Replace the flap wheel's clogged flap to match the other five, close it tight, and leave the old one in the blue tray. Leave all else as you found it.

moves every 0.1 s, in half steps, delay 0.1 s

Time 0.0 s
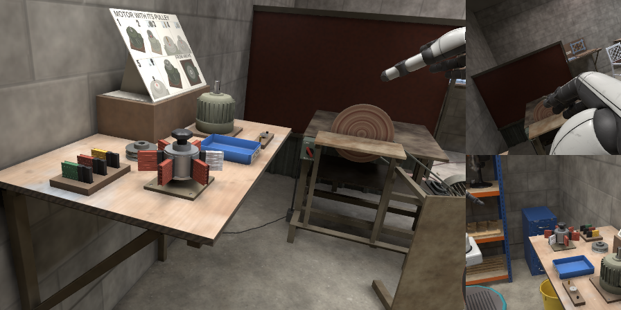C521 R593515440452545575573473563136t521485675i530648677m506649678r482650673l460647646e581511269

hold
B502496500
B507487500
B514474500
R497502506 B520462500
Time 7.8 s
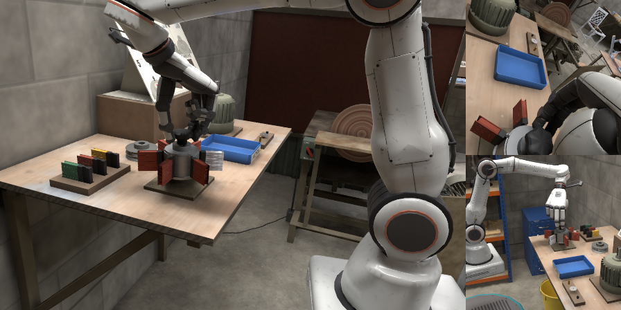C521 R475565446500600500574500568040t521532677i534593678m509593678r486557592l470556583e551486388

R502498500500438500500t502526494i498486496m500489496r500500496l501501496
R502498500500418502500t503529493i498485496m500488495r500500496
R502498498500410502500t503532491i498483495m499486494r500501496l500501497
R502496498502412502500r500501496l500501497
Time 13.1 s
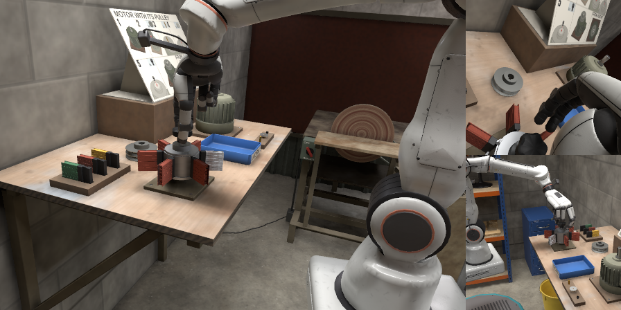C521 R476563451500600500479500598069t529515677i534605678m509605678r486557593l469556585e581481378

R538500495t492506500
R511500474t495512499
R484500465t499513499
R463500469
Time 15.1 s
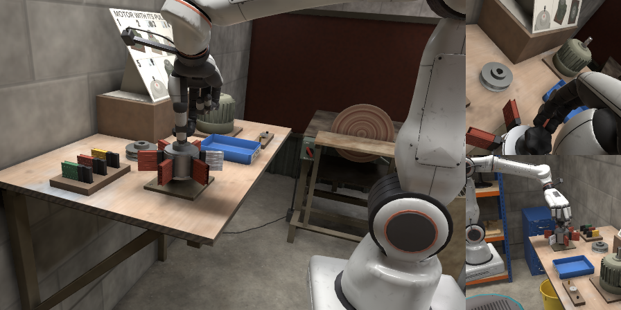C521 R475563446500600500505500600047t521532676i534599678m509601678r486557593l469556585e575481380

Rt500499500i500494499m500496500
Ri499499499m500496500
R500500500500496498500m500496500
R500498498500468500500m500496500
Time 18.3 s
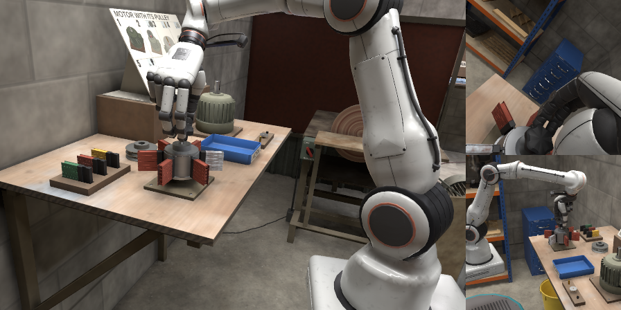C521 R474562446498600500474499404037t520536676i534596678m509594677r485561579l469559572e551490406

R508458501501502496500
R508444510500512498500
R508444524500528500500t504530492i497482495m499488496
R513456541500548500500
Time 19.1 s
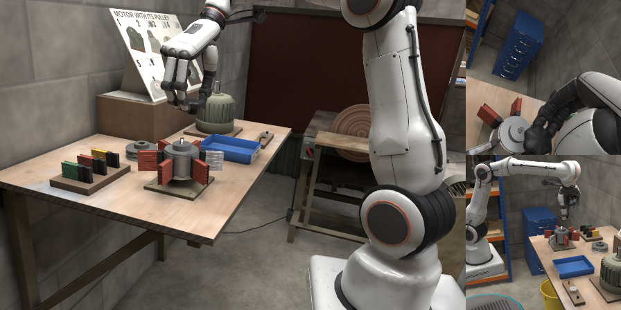C521 R478549459501600499432500427037t523535676i533596678m508592677r485561579l469559572e559487405

R520540565504576503500
R518560558504570503500t502531491
R516578554504562501500
R511594539504544501500
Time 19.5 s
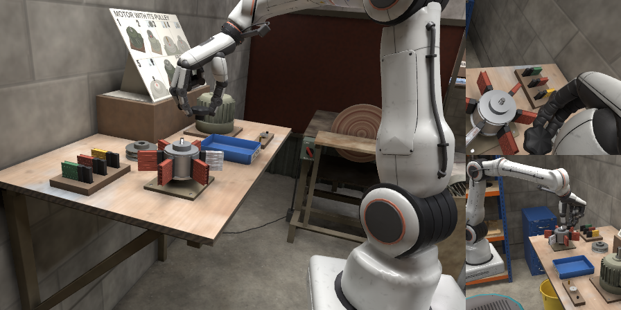C521 R481558473501600498403500474037t523535676i533596678m508592677r485561579l469559572e565485400

R508608524504530503500
R504608511504514501500
R502600502504504501500
R500574498
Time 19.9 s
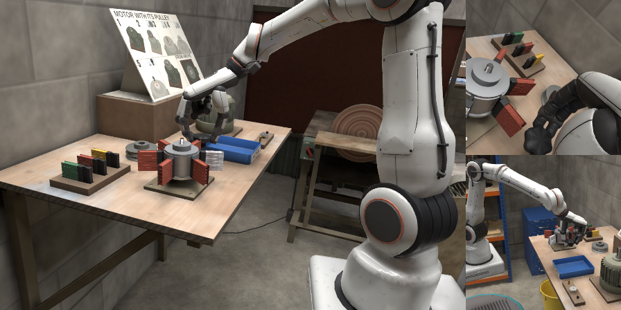C521 R483580479501600498400500498037t522535676i533596678m508592677r485561579l469559572e565485401

R501554496
R500526498
hold
R502500498502500500500
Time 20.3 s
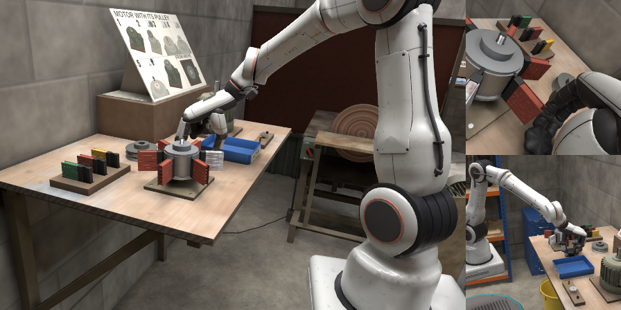C521 R483592479500600499400500498037t522535676i533596678m508592677r485561579l469559572e563486404

hold
hold
Rt502523494i499486496m500491496
Rt500508499i500495499m500497499
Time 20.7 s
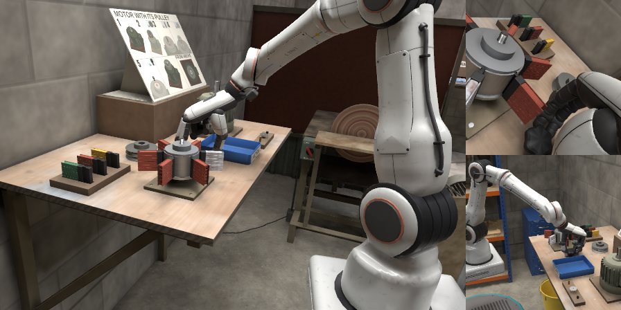C521 R483592479500600500400500498037t522535676i533596678m508592677r485561579l469559572e564486403

Rt500499500i500501500m500501500l500500501
Rt500499500i499501500m500501500l500500501
Rt500499500i499502500m500502500l501500500
R500498498t500498500i500502500m500502500l501500500
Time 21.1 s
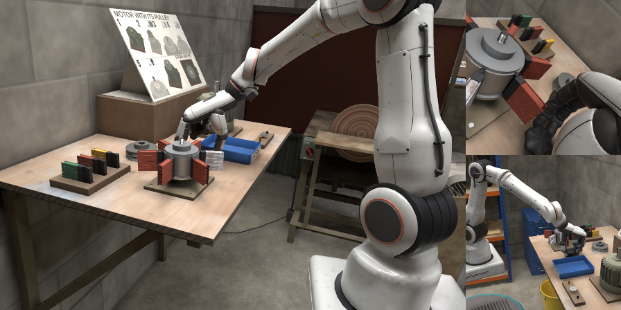C521 R483592479500600500400500498041t521533676i533598678m508594678r485561580l468559573e564486403

R500480498t500495500i500505500m500507500r500499502l501499501
R500460498m500507500r500500505l500499502
R500436500t500499500i500502500m501505500r500499506l501498504
R500418498r501495507l501497508
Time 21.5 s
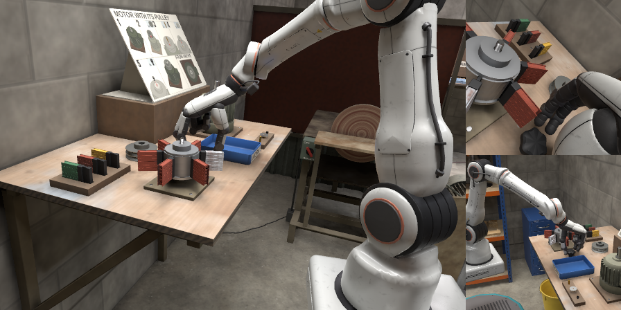C521 R483586479500600500400500498052t521529676i533602678m508601678r485561583l468558574e564485402

R500400492500504500500t500502500r501496506l501499505
R497392483500508500500r500498506l500500504
R493394470498512500500r500501505l501500502
R492400458498518500500r500500503l500500502
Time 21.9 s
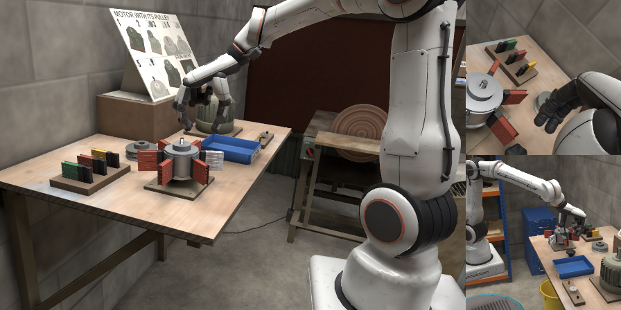C521 R482565477499600500400499502050t521530676i533602678m509602678r486557591l469557581e568483395

R488416445500524500500r500500502l501500502
R484432434500528500500l500500502
R485454430500530500500
R485474430498530500500l501499501
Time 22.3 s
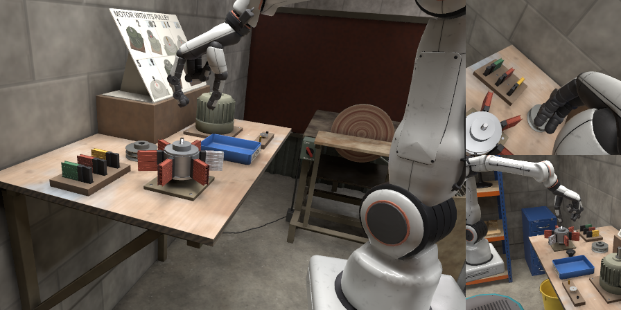C521 R480549466500600500402500519050t521531676i533602678m509602678r486557594l469556583e575481382

R484494432498530500500l501499501
R483514436500528500500
R486544444500524500500
R490568457498520500500
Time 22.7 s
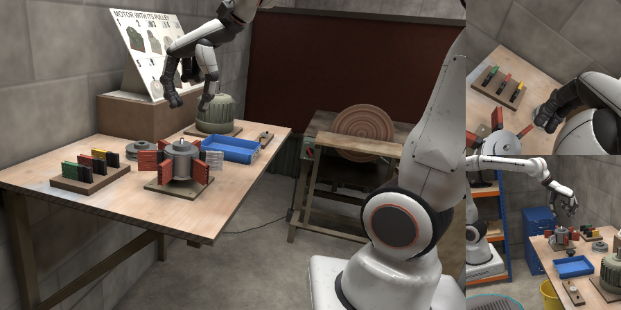C521 R476549450500600500409500542050t521531676i533602678m509602678r486557594l470555585e585482373

R494578477
R498574491500502502500
R500558500
R502540500
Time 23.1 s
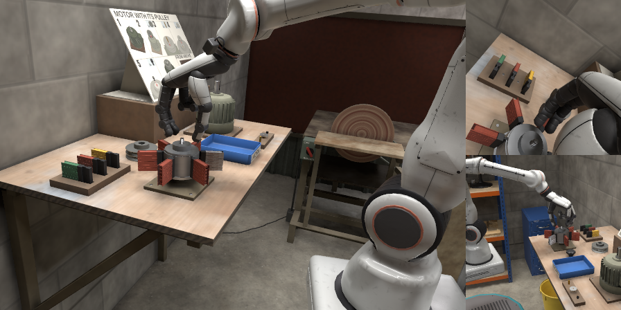C521 R475564446500600500412500548050t521531676i533602678m509602678r486557594l470555585e587482372

R502520500
R500506500
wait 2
Rt500502500i500496499m500498500
R502500500t500504500i500494499m500495500
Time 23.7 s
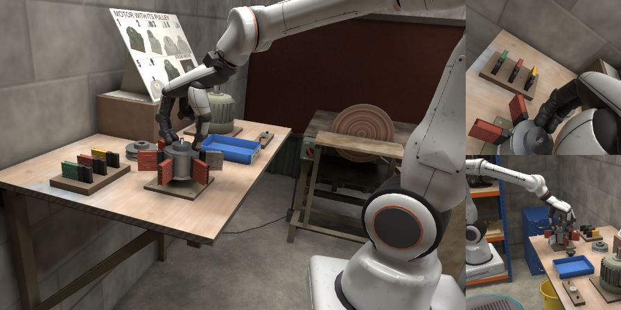C521 R475569446500600500412500548050t521531676i533602678m509602678r486557594l470555585e586482373

Rt500504500i500495500
Rt500504500i500501500m500495500
R500500498t500503500i500502500m499500500
Rt500503500m500501500
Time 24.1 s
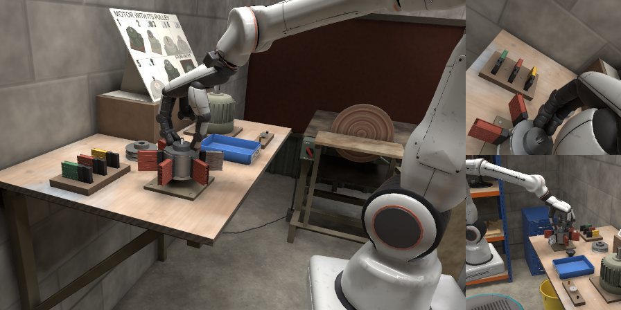C521 R475569446500600500412500548042t521535676i534598678m509597678r486557594l470555585e586482373

Rt500503500m500501500
Rt500504500
hold
Rt500503500
Rt500503499i500498500m500497499r500500499l500500499
Rt500508498i500496499m500494498r500500496l500500496
Rt500508498i499495499l501501496
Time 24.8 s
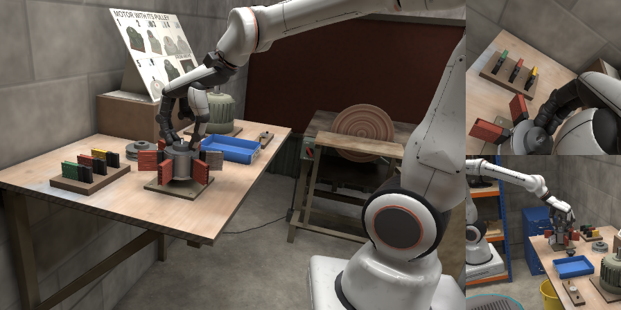C521 R475569445500600500412500548038t522540676i534599678m509598678r486557593l470555584e587482373

Rt500509498m500494498r500500496l501501496
Rr500500496l501501496
Rm500495499r500500496
Rr500501496l500501497
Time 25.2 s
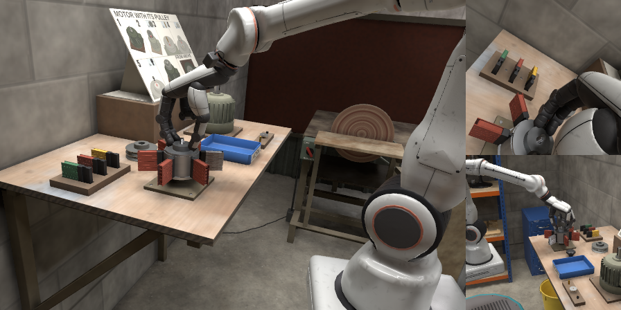C521 R475569445500600500412500548036t522540676i533598677m509597678r486557588l470557579e587482373

Rr500501496l500501497
hold
R502496500r499501496l500501497
R502480500
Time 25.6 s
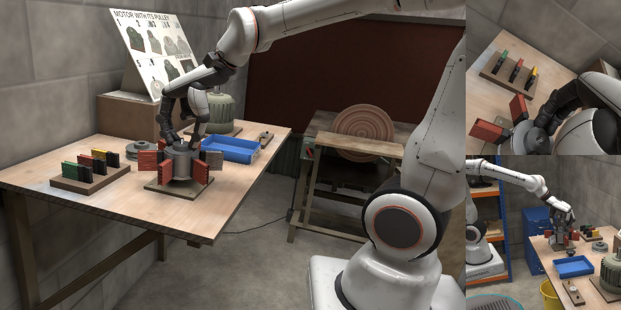C521 R475569445500600500412500548036t522540676i533598678m509597678r486557583l470558575e586482373

R500460500
R500436500t501510498i500496499m500494498r500502498l500501498
R499422506500502500500l500501499
R495426538500510500500t501511497i500495499m500493498r500502499
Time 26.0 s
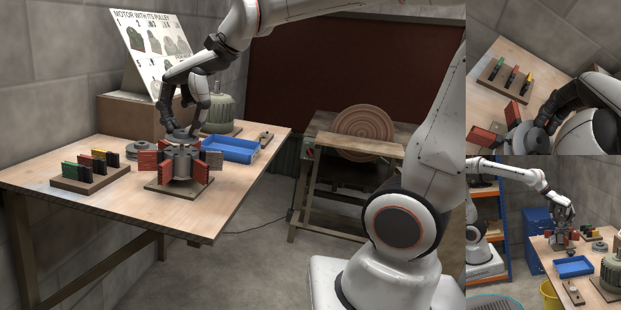C521 R475559446500600500412500548036t522541676i533598677m509597678r486559580l469559573e588482372

R489444571500518500500t501513497i499495499r499502499
R482472596498524498500
R480492608500528498500i499494499m500492498
R479512610500528500500
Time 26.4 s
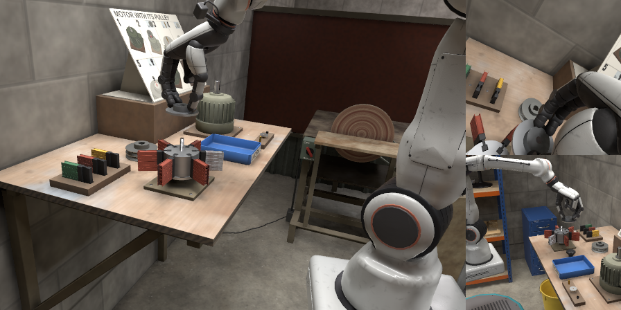C521 R472549462500600499420501561035t522541676i533598677m509597678r485561579l469560572e581481377

R482524609502528502500
R483540605502528500500
R482552596504526501500
R483568590504524501500
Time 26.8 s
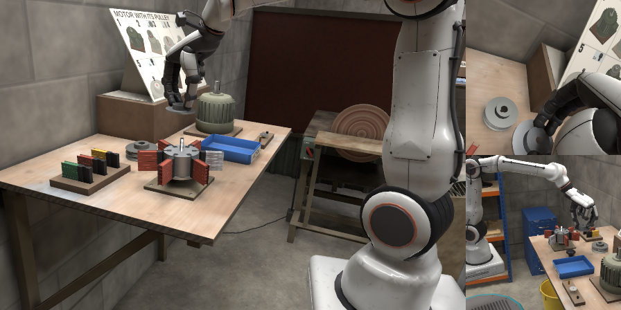C521 R467556485500600498435502576035t522541676i534597678m509597678r485561579l469560572e567483390

R486578577504520501500
R489590561504516501500
R492594543504512501500
R497594526504508501500
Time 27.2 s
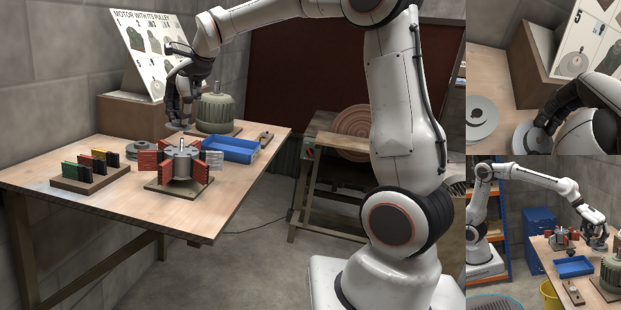C521 R464574501501600498446502584035t522541676i534597678m509597678r485561579l469560572e557487402

R500584512
R500560502504502503500
R501542496
R501520496502500500500
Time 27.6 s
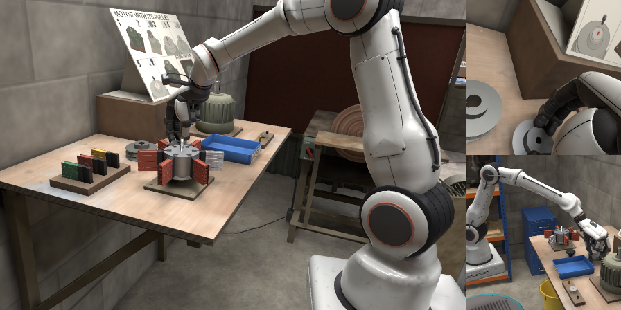C521 R464590504500600499449501586035t522541676i534597678m509597678r485561579l469560572e552490407

hold
hold
Rt500510497i500496499m500494498
Rt500503499i500499500m500498499
R502502498t500499500i500501500m500501500
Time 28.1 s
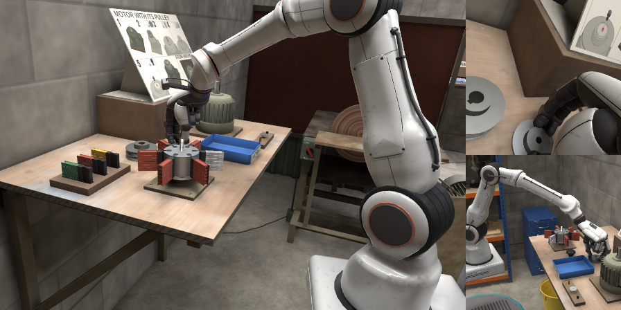C521 R464592503500600500449500586035t522540676i534597678m509597678r485561579l469560572e551490408

Rt500499500i500502500
Rt500498500i500502500m500502500
R500496498t500498500i500502500m500503500
R500482498t500493500i500505500m500505500r500499502l500499502
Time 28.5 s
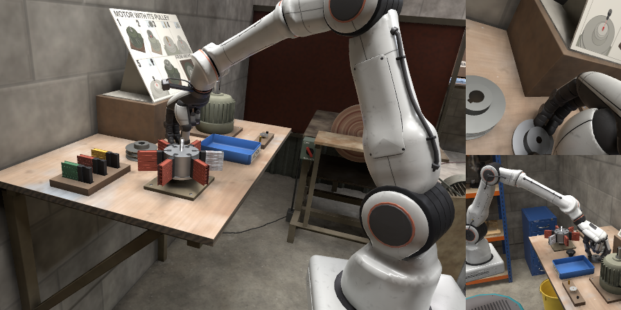C521 R464592503500600500449500586039t522539676i534599678m509598678r485561579l469560572e551490408

R503462496t500493500l500500504
R506440489i500502500m500502500r500497508l501498505
R512424478500504502500i500498500r500498506l502497508
R525420456500508502500m500499500l501498505
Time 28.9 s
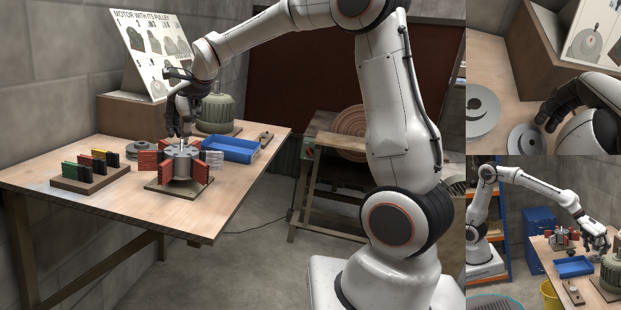C521 R464583502500600500449500586051t521531676i534604678m509603678r486558585l469558577e553489405

R539428434498512502500r500500503l500500504
R546440417498514502500r500500503l500500502
R549456410498514502500l501500502
R552466404495516503500r500500503
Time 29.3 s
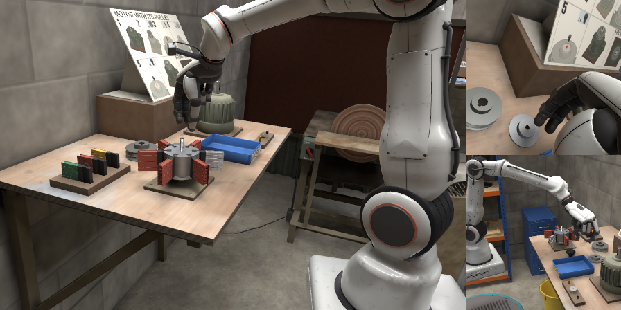C521 R471570490497600500456499590049t521531676i534602678m509602678r486558589l469557582e565483392

R552474404495516503500r500500503l501499501
R553482402496516501500r500500503l501499501
R553488402496516501500l501499501
R549496411496516501500r500500501
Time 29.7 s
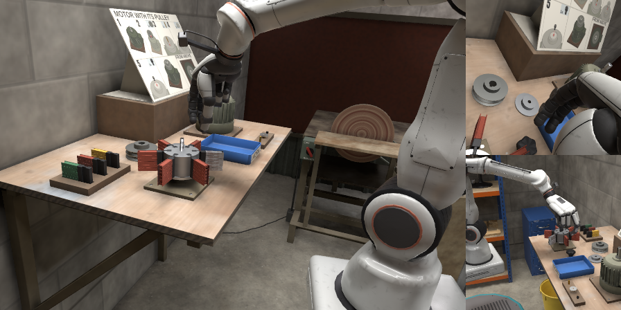C521 R484563467493600499469498595049t521531676i534602678m509602678r486558593l470556584e582482376

R543502421496514501500
R531510441496508499500
R522516459496506499500
R512514478
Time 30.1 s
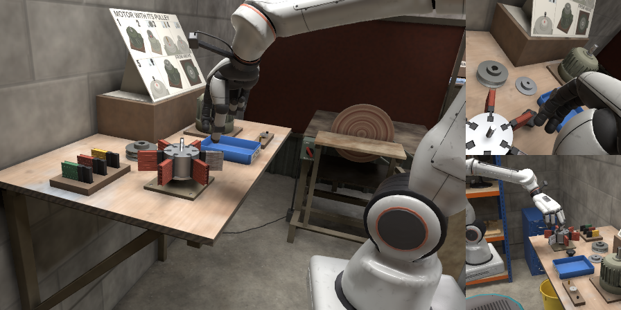C521 R492564452491600499478499597049t521531676i534602678m509602678r486557593l470555584e597484368

hold
hold
hold
R500510500t500502501i500498501m500497500
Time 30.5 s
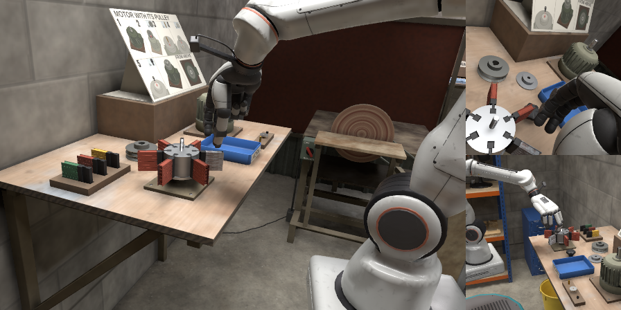C521 R493565450491600498479500598049t521531676i534602678m509602678r486557593l470555584e599485367

R498522500t500504501i500496501m500495500
R498526500t500504500i500495500m500495500
R498526498t500506500i500493500m500495500
R498526498t500506500i500493500m500495500
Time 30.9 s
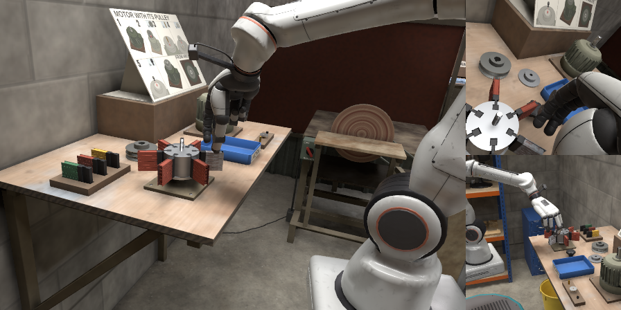C521 R493569450491600498479500598042t522534677i534598678m509598678r486557593l470555584e597484368

R498526500i500494500m500495500
R500526500t500505500i500493500m500495500
R500524500t500505500i500493500m500495500
R500514500t500505500i500494500m500495500
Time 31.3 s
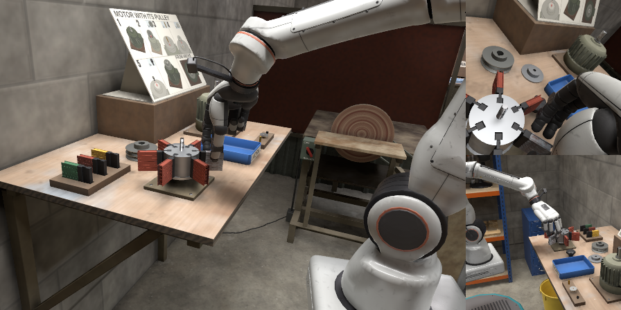C521 R493576449491600498479500598027t522541677i534589679m509591678r486557593l470555584e596484369

R500504500500502500500t500505500i500493500m500494500
R500498500500500500500t499506500i500493500m500494500
Rt499506500i500493500m500494500
Rt500506499i499498499m500494499
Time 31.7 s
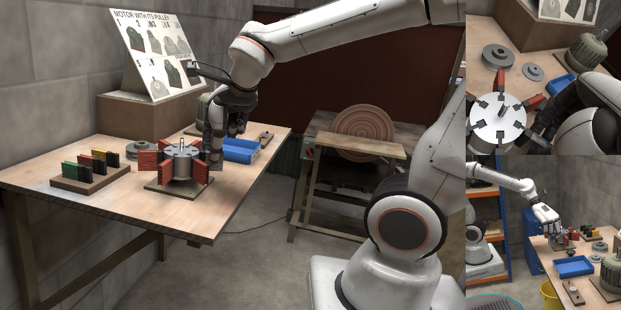C521 R493577450491600498479500598013t521548677i534581679m509583678r486557593l470555584e596484369

Rt500501500m500494500
Rt500500499m500495500
Rt501508498i499493499m500498499
Rt502521493i498488496m499494495r500500497l500501497
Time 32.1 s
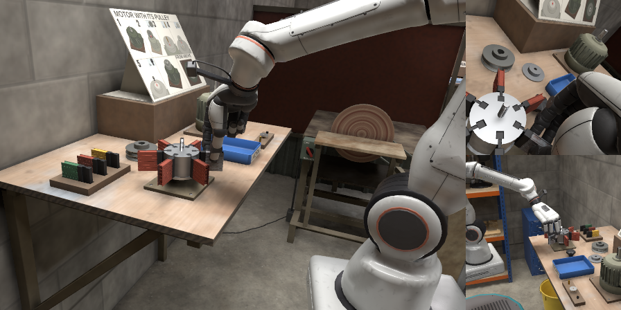C521 R493577450491600498479500598010t521549677i533581678m509578679r486557593l470555584e596484369

Rt503532488i497483494m499489493r500500496l501500496
Rt503533487i496482493m499487493r500500496l501501496
Rr500500496l501501496
Rr500501496
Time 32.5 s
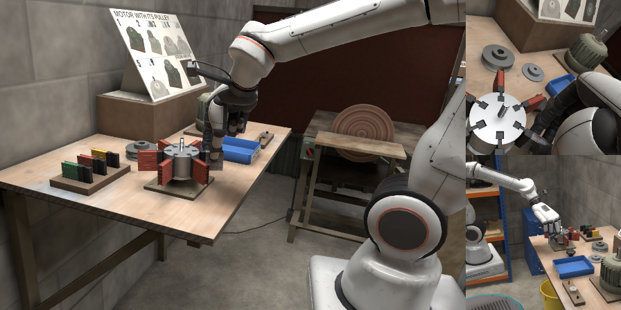C521 R493577450491600498479500598006t521552676i533579679m509579677r486557589l470556580e596484369

R500496500i497482493m499486493r500501496l501501497
R500478500r500501496l500501497
R502456500
R502426498r500501496l500501497
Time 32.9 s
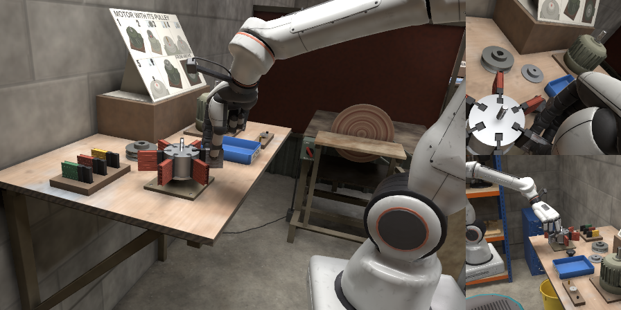C521 R492574450491600498479500598006t521552676i534579679m510579677r486558584l470558576e596484369

R501410504
R508408532m498486493r499501497l500501497
R517424564
R521452595r499502498
